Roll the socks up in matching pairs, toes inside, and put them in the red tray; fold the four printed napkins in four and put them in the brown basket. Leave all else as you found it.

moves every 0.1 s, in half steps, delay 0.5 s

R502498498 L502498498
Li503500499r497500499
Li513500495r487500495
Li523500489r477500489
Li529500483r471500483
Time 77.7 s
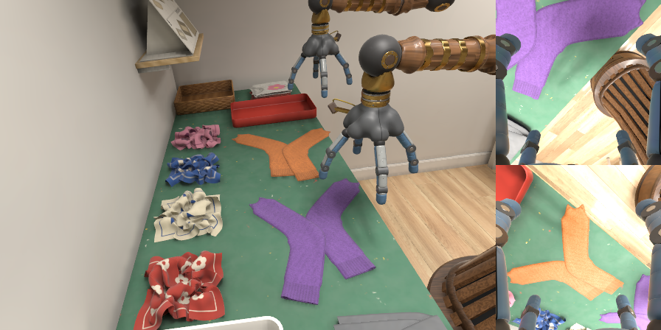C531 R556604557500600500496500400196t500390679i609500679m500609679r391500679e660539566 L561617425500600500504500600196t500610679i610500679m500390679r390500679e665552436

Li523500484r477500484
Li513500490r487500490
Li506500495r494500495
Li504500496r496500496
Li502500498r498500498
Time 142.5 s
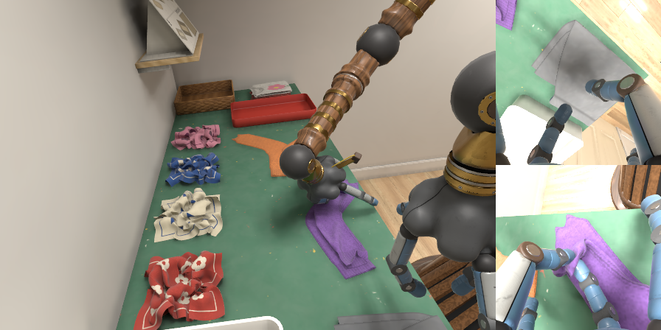C531 R548650451546570554455571446000t500480676i616500677m500498673r385500677e581555481 L555602328500600500600500497036t500528679i646500657m500473678r357500660e649544282

hold
hold
Rt500522486i501500500m500473476r499500500
Rt500514492i510500495m500487488r490500495
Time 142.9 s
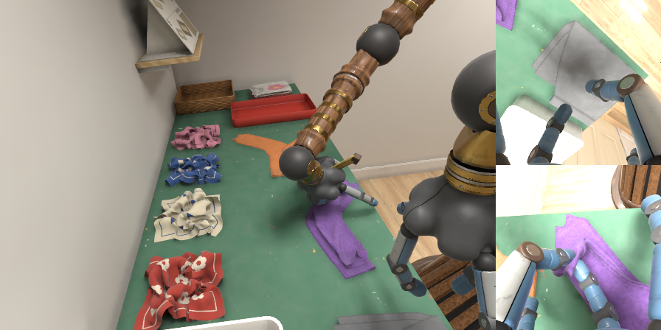C531 R548650451546571554455571446000t500480676i616500677m500498673r385500677e581555482 L555602328500600500600500497036t500528679i646500657m500473678r357500660e649544282

Rt500502499i517500491m500512501r478500487
Rt500494503i521500487m500526506r478500487
Rt500492504i518500487m500528507r484500489
Rt500493503i515500489m500520505r490500492
Rm500508502r492500494
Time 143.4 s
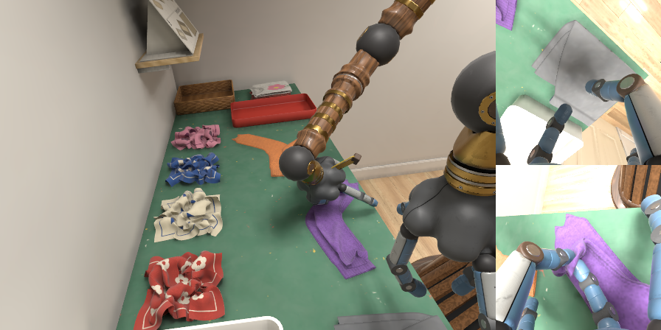C531 R548650451545571554455571446000t500480676i617500677m500498673r384500676e581555482 L555602328500600500600500497036t500528679i646500657m500473678r357500660e649544282

hold
hold
Rm500503501
hold
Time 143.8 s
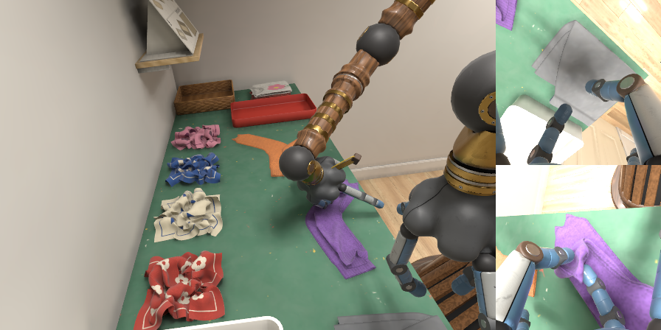C531 R548650451546571554455571446028t500475679i639500663m500522678r361500663e581555482 L555602328500600500600500497036t500528679i646500657m500473678r357500660e649544282

hold
R500496502m500504502
R498490498498500502500
R496484494494500504500m500504502
R496480494494500506500
R496480496494500506500m500499499
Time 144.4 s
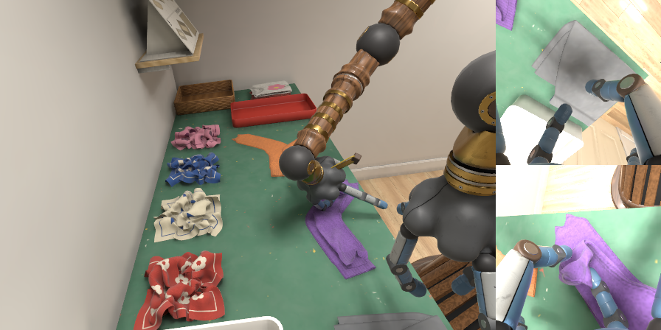C531 R548650451545571554455571446031t500474679i646500658m500524678r354500657e581555482 L555602328500600500600500497036t500528679i646500657m500473678r357500660e649544282

R498482494494500504500m500498499
R496482494494500504500
R496482494494500504500
R496484496494500504500
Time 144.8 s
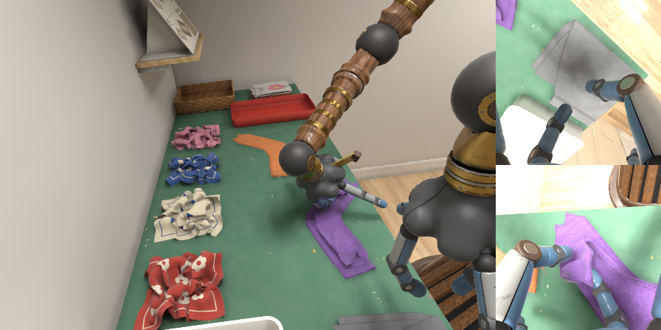C531 R547647449543574552452567444035t500474679i646500658m500528680r354500657e581556485 L555602328500600500600500497036t500528679i646500657m500473678r357500660e649544282

R500490498
hold
hold
hold
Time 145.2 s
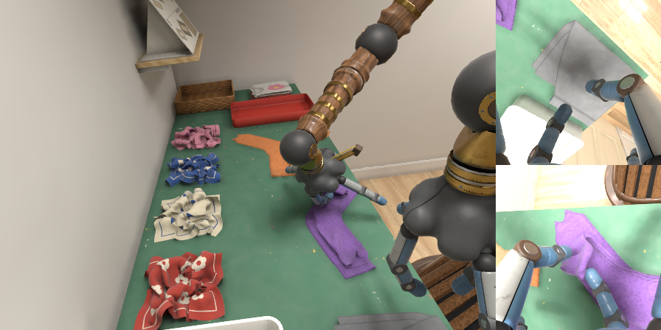C531 R545643447540578548450563441033t500474679i646500658m500526679r354500657e582556489 L555602328500600500600500497036t500528679i646500657m500473678r357500660e649544282

R511496515490500507500e514510539
R520492527483500515500e546530573
R526488531479500517500e566538574
R526488529479500515500
R524490529481500515500
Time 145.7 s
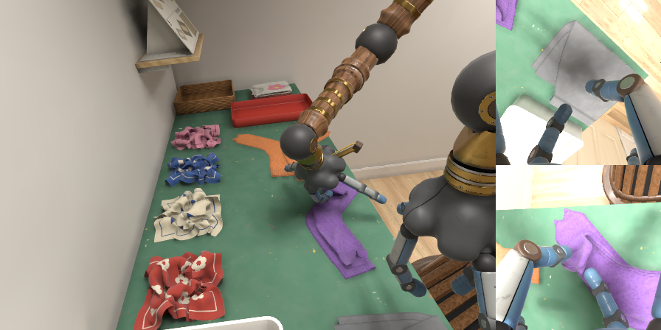C531 R545642447539579547449562440033t500474679i646500658m500526679r354500657e582557490 L555602328500600500600500497036t500528679i646500657m500473678r357500660e649544282

R520492527483502515500
R519490525483502513500e549512555
R521490525485500513500e540500564
R520496527483500515500e538494568
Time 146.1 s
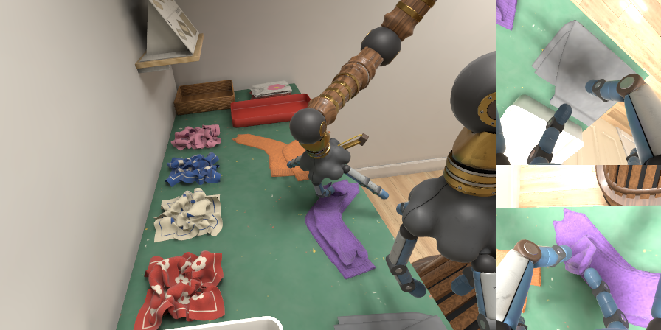C531 R548641451530588537444547432033t500474679i646500658m500526679r354500657e596564506 L555602328500600500600500497036t500528679i646500657m500473678r357500660e649544282

R522506529481500515500e538488574
R524512529481500515500e537480580
R524514529479500515500e543478578
R524514529479500515500
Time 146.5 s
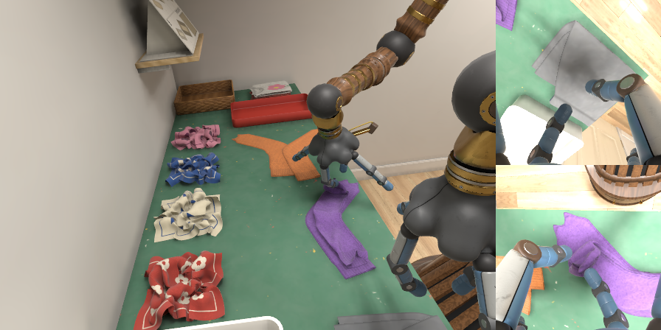C531 R552639456519595523439530427033t500474679i646500658m500526679r354500657e609568519 L555602328500600500600500497036t500528679i646500657m500473678r357500660e649544282

R524514529479500515500
R519510521483500511500
R511504511490500505500
hold
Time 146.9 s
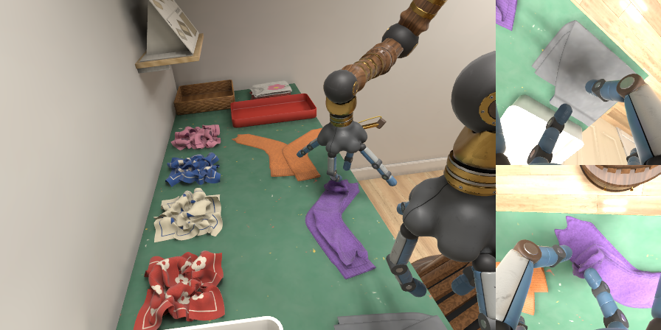C531 R557641461506599510436512424033t500474679i646500658m500526679r354500657e620564537 L555602328500600500600500497036t500528679i646500657m500473678r357500660e649544282

hold
hold
R500498502
hold
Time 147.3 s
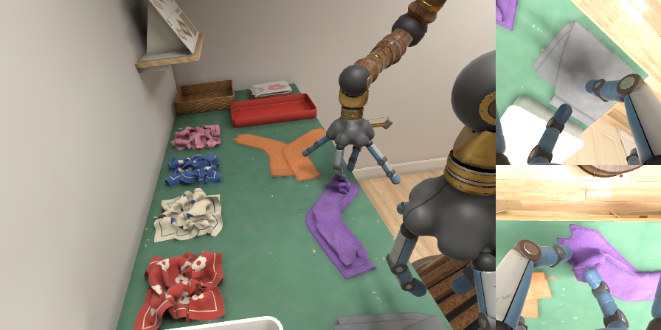C531 R561644466496600497436495423033t500474679i646500658m500526679r354500657e630561547 L555602328500600500600500497036t500528679i646500657m500473678r357500660e649544282

hold
R504504496500506500500t500498500m500502500
R505508490502512498500t500494500m500506500
R507510488502514498500
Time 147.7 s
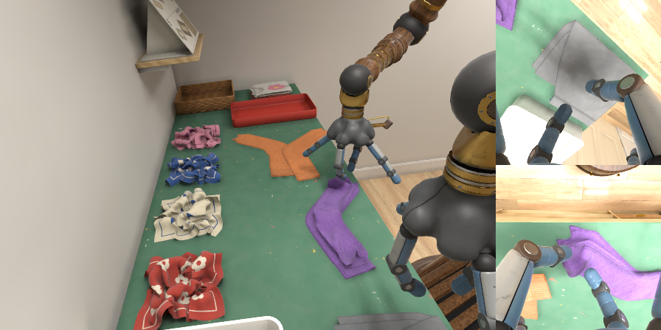C531 R560644465497600496436495424033t500474679i646500658m500526679r354500657e630561547 L555602328500600500600500497036t500528679i646500657m500473678r357500660e648544282

R507510488502512500500m500504500
R506512494502508500500
R504516500
R502518502
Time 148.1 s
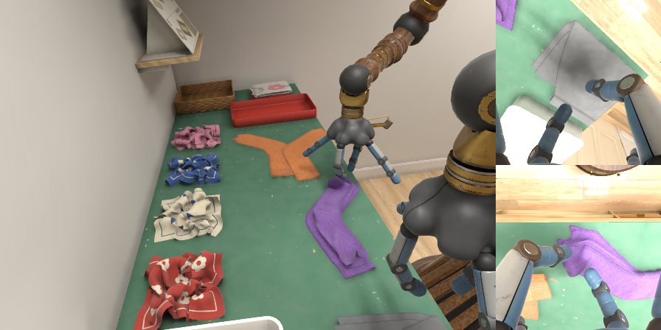C531 R561644465497600496433495426035t500473679i646500658m500527679r354500657e631562545 L555602328500600500600500497036t500528679i646500657m500473678r357500660e648544282

R500518502
R502520502
R502518500
R502514500
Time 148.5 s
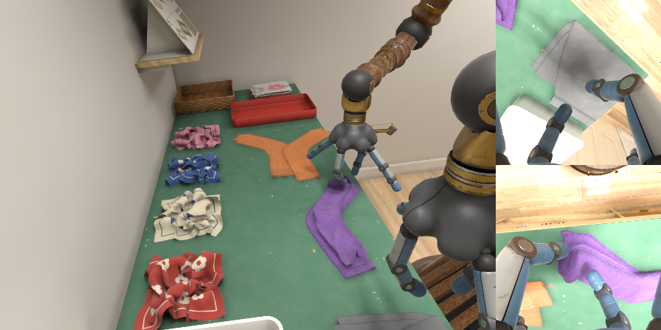C531 R562647463498600498428497431044t500468679i646500658m500532679r354500657e631564542 L555602328500600500600500497036t500528679i646500657m500473678r357500660e648544282

R502510502
R502506502
R502506502
R500508502
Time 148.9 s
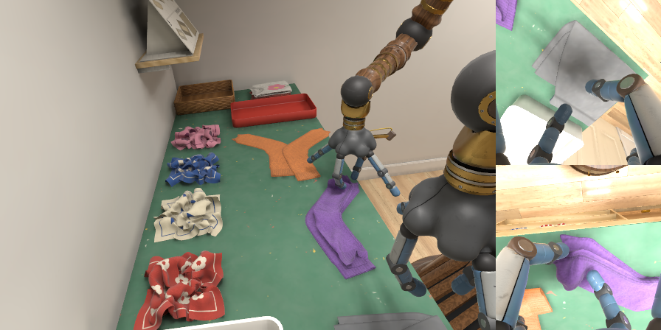C531 R562652463498600498428497431044t500468679i646500658m500532679r354500657e631565541 L555602328500600500600500497036t500528679i646500657m500473678r357500660e648544282

R500508502
hold
hold
R500504500t500503500m500497500
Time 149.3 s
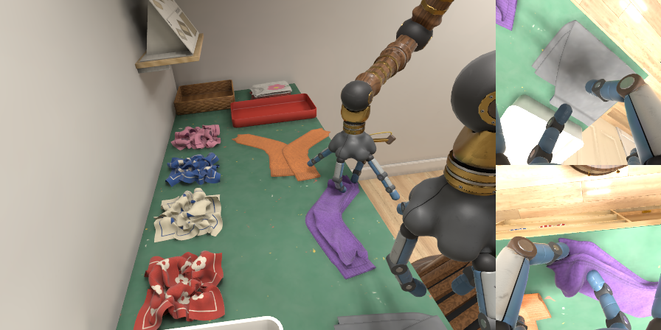C531 R562654463498600498428497431044t500468679i646500658m500532679r354500657e631565541 L555602328500600500600500497036t500528679i646500657m500473678r357500660e648544282

R498504498498500502500t500505500m500495500
R496506496t500501500
R494506496m500495500
R494506494496500504500t500501499m500495500
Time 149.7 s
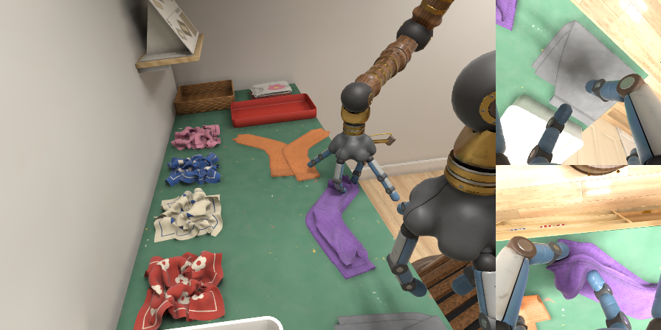C531 R562654463498600498428497431044t500468679i646500658m500532679r354500657e631565541 L555602328500600500600500497036t500528679i646500657m500473678r357500660e648544282

R494506494m500495500
R494508494496498504500m500495500
R494508492t500503499m500494500
R492508492494500504500m500494500
R492508492m500494499
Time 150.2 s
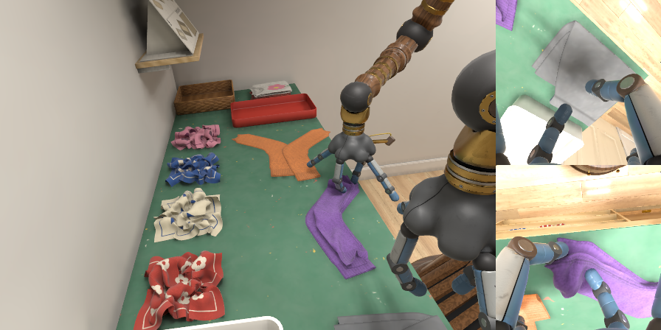C531 R561654462498600498428497431042t500466680i646500658m500527679r354500657e631565540 L555602328500600500600500497036t500528679i646500657m500473678r357500660e648544282

R492510492494500506500t500505498m500494499
R491510490m500494499
R491510490494500506500t500505498m500495500
R491510490t500505498m500495500e512504497
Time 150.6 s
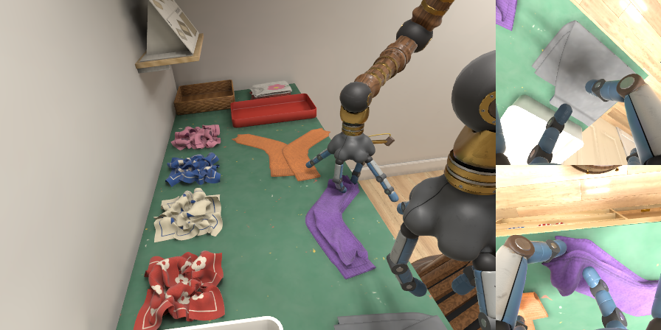C531 R560654461497600497428496431040t500462681i646500658m500521679r354500657e630566540 L555602328500600500600500497036t500528679i646500657m500473678r357500660e648544282

R491510490492500506500t500505498m500495500e512504497
R491510490t500505498m500495500e510502501
R491510490492498508500t500505498m500494500e508502502
R491510490t500505498m500494502
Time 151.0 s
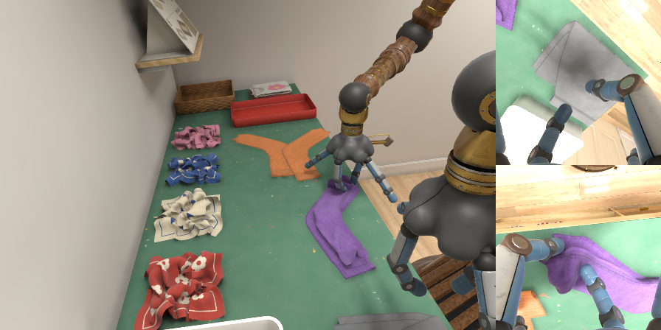C531 R559654460496600497428495431036t500459681i646500658m500514679r354500657e630566539 L555602328500600500600500497036t500528679i646500657m500473678r357500660e648544282

Rt500505498m500494501
Rt500513496i499500501m500491493r501500501
Rt500525491i494500505m500477480r504500504
Rt500536485i493500506m500468467r507500506
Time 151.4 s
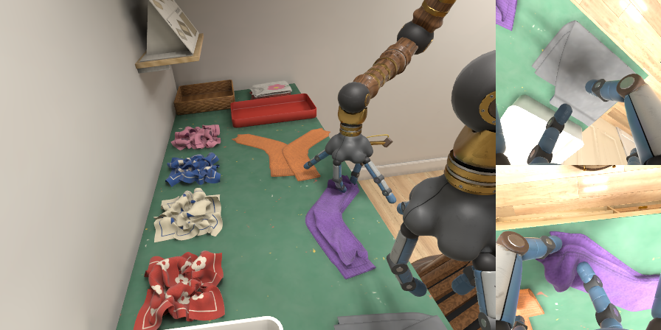C531 R558654459496600496428494431036t500453681i646500658m500509679r354500657e630567538 L555602328500600500600500497036t500528679i646500657m500473678r357500660e648544282

Rt500527487i492500506m500473474r508500507
Ri492500506m500477483r508500506
Rt500518491i492500506r508500506
Rt500519490i492500505m500475482r508500506
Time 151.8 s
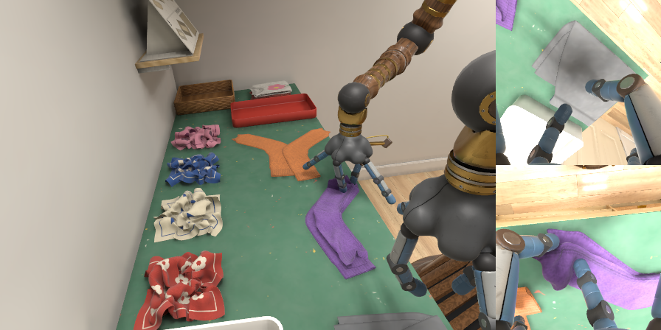C531 R557654458495600495428493431023t500455679i645500658m500497676r354500658e630567537 L555602328500600500600500497036t500528679i646500657m500473678r357500660e648544282

Rt500522488i492500505m500475481r508500505
Rt500525487i492500505m500475480
R504506504i492500505m500476478
Rt500528485i491500505r505500503
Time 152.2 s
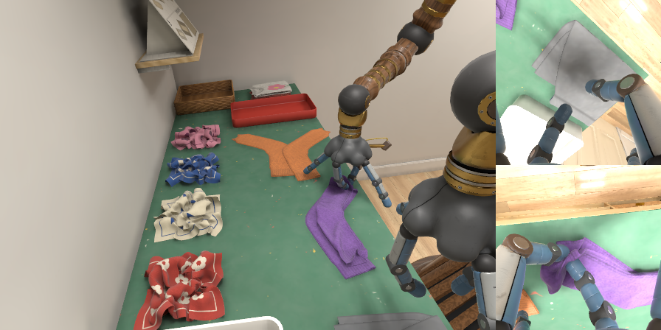C531 R556655458493600493429490431000t500469675i636500666m500487669r364500666e631567538 L555602328500600500600500497036t500528679i646500657m500473678r357500660e648544282

Ri494500503r507500504
Ri496500502m500475477r506500503
Ri497500501
Ri497500501r502500501
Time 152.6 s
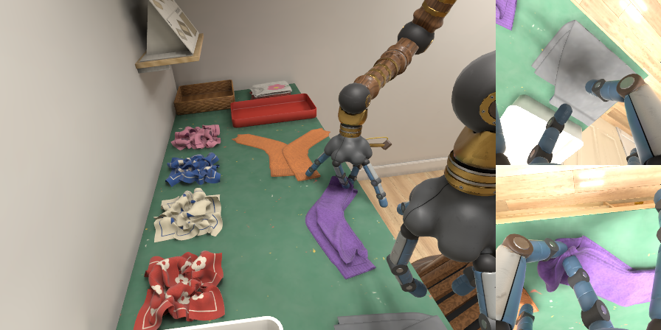C531 R556654457492599493429490431000t500466678i626500672m500483669r373500672e631567538 L555602327500600500600500497036t500528679i646500657m500473678r357500660e648544282

Rr503500501
hold
R506508506r503500501
R506506508502502498500r502500501
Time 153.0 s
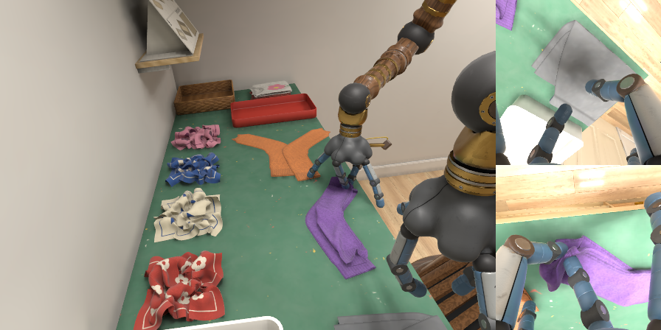C531 R556654457493599493429490431000t500467678i616500677m500484670r380500676e631567538 L555602328500600500600500497036t500528679i646500657m500473678r357500660e648544282

R508506508504502496500
R508506508504500496500
R506504508
R506502508502500498500
R506502506502500498500
hold
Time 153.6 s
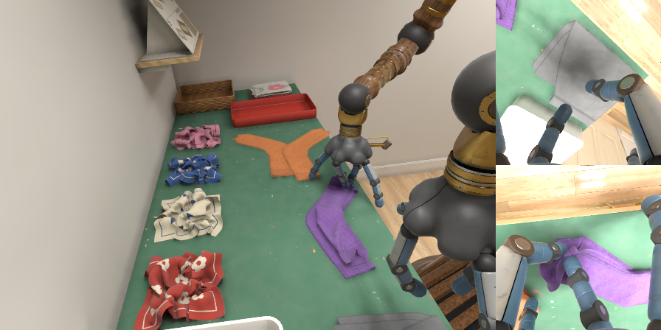C531 R557654458494600495428492431000t500466678i616500677m500484670r384500677e631567537 L555602328500600500600500497036t500528679i646500657m500473678r357500660e648544282

hold
hold
hold
hold
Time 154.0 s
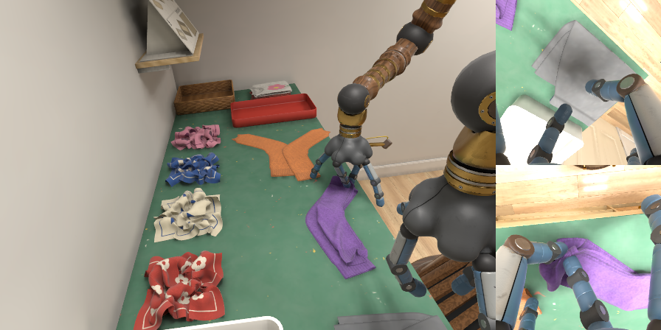C531 R557654459496600496428494431000t500466678i616500677m500484670r384500677e630567537 L555602328500600500600500497036t500528679i646500657m500473678r357500660e648544282

hold
hold
R502504504
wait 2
Rm500506504
hold
Rm500506504
R502500502t500521487m500507504
Rm500507503
Rm499507503
Rm499507503
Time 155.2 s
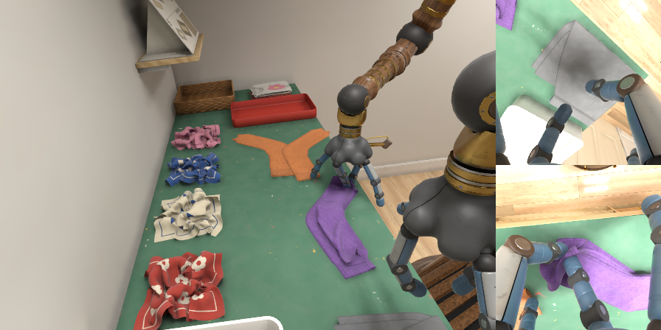C531 R558655459496600497428495431000t500473675i616500677m500492675r384500677e630567537 L555602328500600500600500497036t500528679i646500657m500473678r357500660e648544282

Rm499507503
hold
hold
Rm500507503
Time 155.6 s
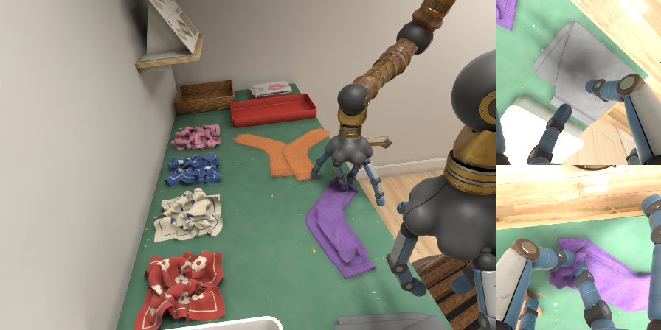C531 R558654459496600496428495431000t500482671i616500677m500500679r384500677e630567537 L555602328500600500600500497036t500528679i646500657m500473678r357500660e648544282

hold
Rt500511500
hold
Rt500511500m500507503
Rt500511500m499507503
Rt500509500m499507503
Rt500505502m499507503
Rt500502502m499507503
Rm499507503
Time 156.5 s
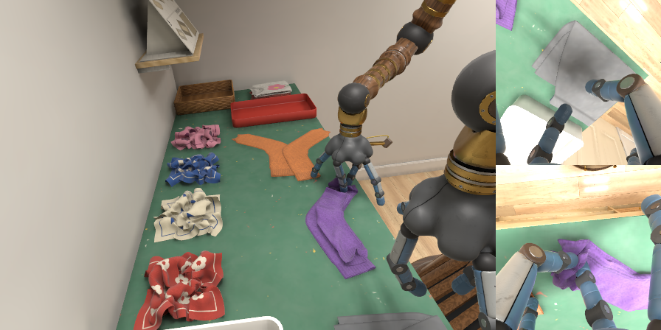C531 R558654459496600497428495431000t500487674i616500677m501505682r384500677e630567537 L555602328500600500600500497036t500528679i646500657m500473678r357500660e648544282

Rt500503499
Rm499507502
hold
hold
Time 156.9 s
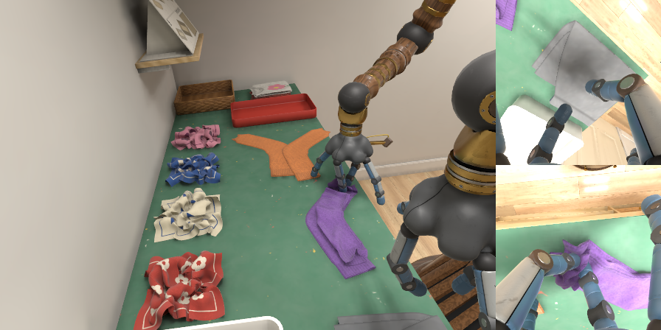C531 R558654459496600496428495431000t500490679i616500677m501508683r384500677e630567538 L555602328500600500600500497036t500528679i646500657m500473678r357500660e648544282

Rm499507502
hold
hold
Rm500505501
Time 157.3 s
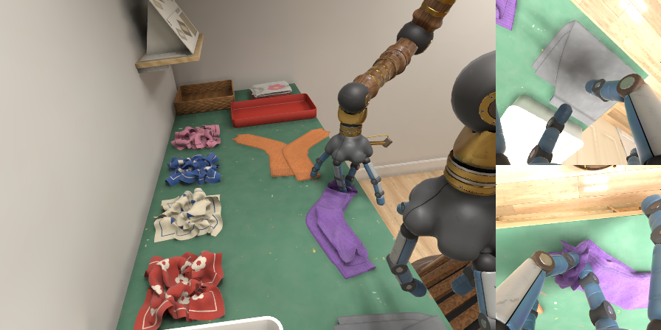C531 R558654459496600496428494431000t500489679i616500677m501508682r384500677e630567538 L555602328500600500600500497036t500528679i646500657m500473678r357500660e648544282

Rm500504500
Rm500502500
Rm499499498
Rm499497497
hold
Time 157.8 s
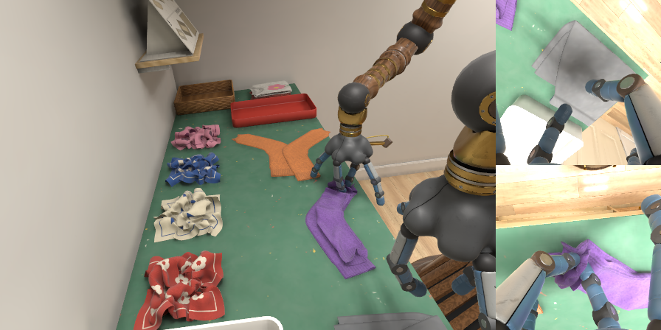C531 R558654459496600496428494431000t500490679i616500677m500509681r384500677e630567538 L555602328500600500600500497036t500528679i646500657m500473678r357500660e648544282

Rm500494496
Rm500493495
hold
Rm499492495
Rm499491494
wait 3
R502498500502500498500
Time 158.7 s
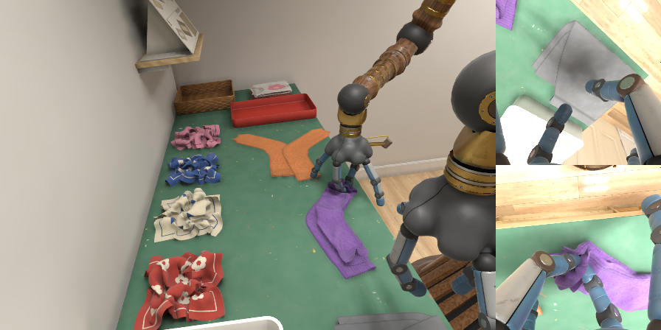C531 R558654459496600496428495431000t500491678i616500677m500510678r384500677e630567537 L555602328500600500600500497036t500528679i646500657m500473678r357500660e648544282

R502492500
R500490500502500498500
R500488500504500496500
R502486500504500496500
R502486500504500496500
R498484498508500494500
R496482494511498489500
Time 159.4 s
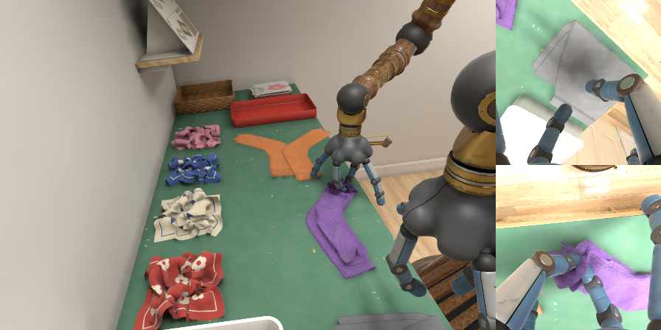C531 R557653459498600498428497431000t500490679i616500677m500510678r384500677e629567537 L555602328500600500600500497036t500528679i646500657m500473678r357500660e648544282

R494482492513498487500
R494484492513500487500
R494482492513500487500
R496482494511498489500
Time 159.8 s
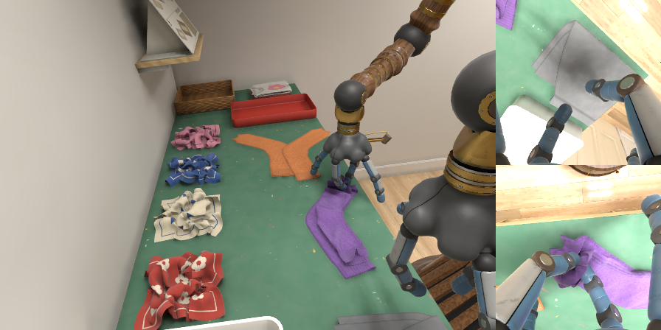C531 R557650459502600502428502430000t500490679i616500677m500510678r384500677e626568534 L555602328500600500600500497036t500528679i646500657m500473678r357500660e648544282

R498488498508498494500
hold
hold
hold
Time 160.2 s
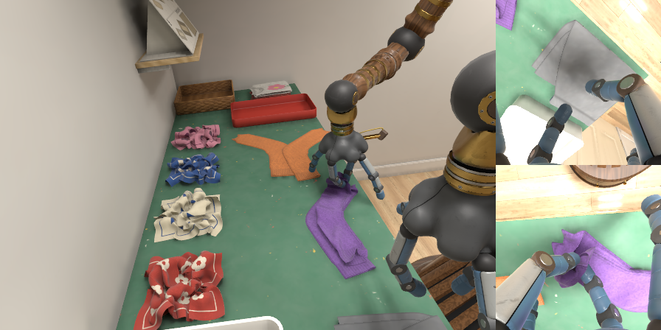C531 R556646457512599511430517431000t500490679i616500677m500510678r384500677e618568526 L555602328500600500600500497036t500528679i646500657m500473678r357500660e648544282

hold
R498506498504496498500
R496510494508494494500
R494512492510492491500
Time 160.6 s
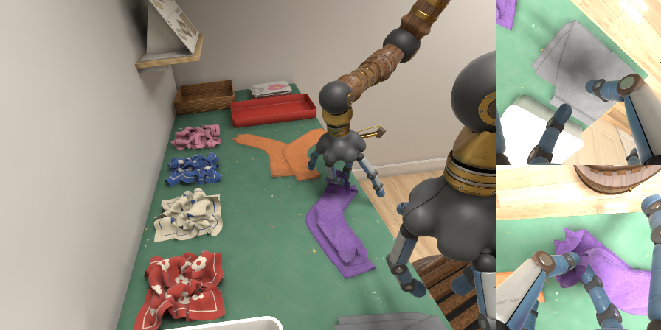C531 R556645457515598515431521431000t500490679i616500677m500510678r384500677e615568524 L555602328500600500600500497036t500528679i646500657m500473678r357500660e649544282

R494512492508492494500
R496512494508492494500
R496512494508494494500
R498512498
R500512500502498500500
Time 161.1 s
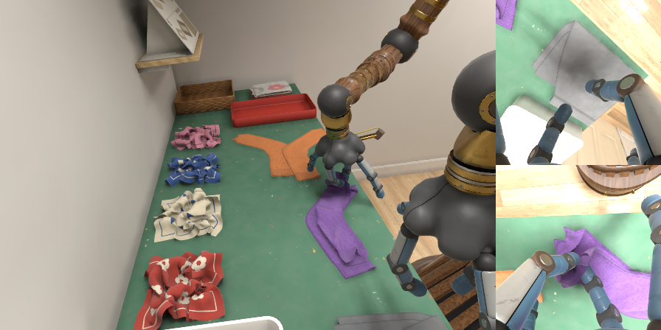C531 R555646456518597519434526430000t500490679i616500677m500510678r384500677e609567520 L555602328500600500600500497036t500528679i646500657m500473678r357500660e649544282

R502512502
R502514502
R502514502
R502512502
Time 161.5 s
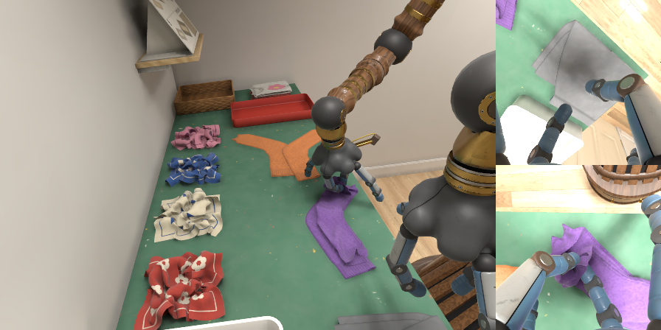C531 R553649454522594526439534428000t500490679i616500677m500509678r384500677e604566515 L555602328500600500600500497036t500528679i646500657m500473678r357500660e649544282

R502508502
hold
hold
Rt500491500i508500495m500503501r493500495
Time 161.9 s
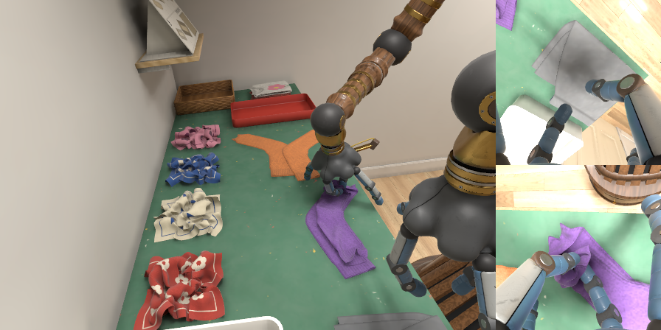C531 R553652455522594527440534428000t500490679i616500677m500509678r384500677e604567514 L555602328500600500600500497036t500528679i646500657m500473678r357500660e649544282

Rt500490500i510500494r491500495
Rt500490500i511500493m500503502r490500494
Rt500489499i511500493r488500493
Rt500489499i511500492r490500493
Rt500489499i511500492r490500493
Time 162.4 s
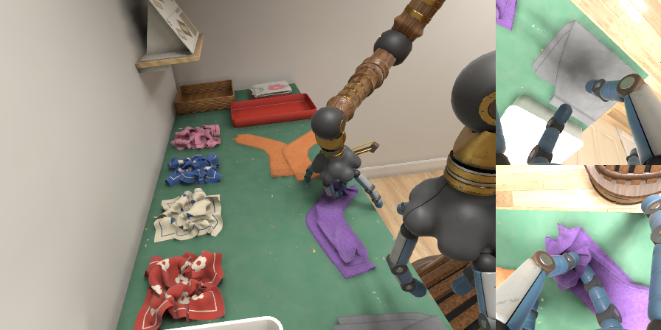C531 R553654454522594527440534428000t500489679i616500677m500509677r384500677e604567514 L555602328500600500600500497036t500528679i646500657m500473678r357500660e649544282

Rt500486500i509500493r491500493
Rt500484501r493500494
Rt500482501
Rt500481501
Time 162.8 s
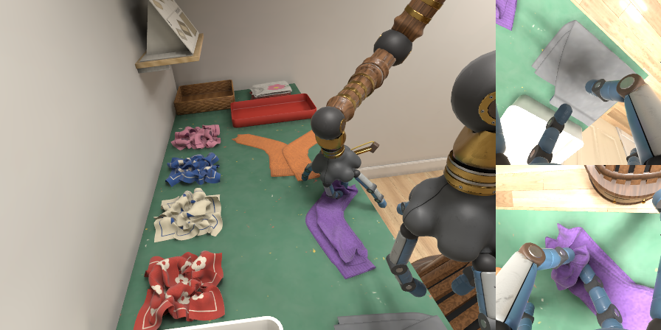C531 R553654455522594527440534428015t500475678i629500669m500510678r371500670e604567514 L555602328500600500600500497036t500528679i646500657m500473678r357500660e649544282

Rt500481500
hold
hold
hold
